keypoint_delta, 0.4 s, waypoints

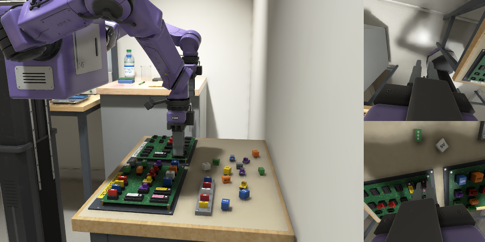R -11 320 921, 1 100 0, -15 0 -99, 13. L 35 229 1370, 1 100 0, -14 0 -99, 19. Base. Camera 357, 0 24 97, 100 1 0

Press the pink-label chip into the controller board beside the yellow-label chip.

R501513501497500487501500512 L500500500 B500500500
